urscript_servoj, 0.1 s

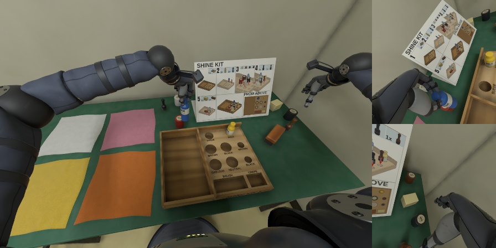R joints 36 84 -26 80 -116 68 -146, 500 -669 162, 0 0 -100, 77 -64 0, 96, tips 15 -12 123, 21 106 124, 4 106 125, -13 107 122, -28 104 102. L joints 94 11 -85 88 71 -67 40, 555 -104 198, 0 0 -100, -76 65 0, 14, tips 16 -29 125, 24 -59 125, 6 -58 126, -10 -43 56, -22 -42 51. Torso joints 634. Base. Head -12 49. Camera 127 -17 543, 65 -14 -75, -21 -98 0
servoj([0.6234, 1.4680, -0.4458, 1.3880, -2.0326, 1.1860, -2.5443]) # right
rq_move(0) # right
set_thumb([0.015, -0.012, 0.123]) # right
set_index([0.021, 0.106, 0.124]) # right
set_middle([0.004, 0.106, 0.125]) # right
set_ring([-0.013, 0.107, 0.122]) # right
set_little([-0.028, 0.104, 0.102]) # right
servoj([1.6425, 0.2004, -1.4835, 1.5409, 1.2329, -1.1639, 0.7022]) # left
rq_move(217) # left
set_thumb([0.016, -0.029, 0.125]) # left
set_index([0.024, -0.059, 0.125]) # left
set_middle([0.006, -0.058, 0.126]) # left
set_ring([-0.010, -0.043, 0.056]) # left
set_little([-0.022, -0.042, 0.051]) # left
set_torso([0.634])
set_base([0.000, 0.000, 0.0000])
set_head([-0.2104, 0.8471])

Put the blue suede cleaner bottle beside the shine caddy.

servoj([0.6198, 1.4698, -0.4469, 1.3891, -2.0308, 1.1819, -2.5423]) # right
servoj([1.6448, 0.1361, -1.4871, 1.5600, 1.2128, -1.1652, 0.7374]) # left
rq_move(254) # left
set_thumb([0.016, -0.042, 0.121]) # left
set_index([0.023, -0.053, 0.123]) # left
set_middle([0.006, -0.050, 0.122]) # left
set_little([-0.021, -0.041, 0.051]) # left
set_torso([0.635])
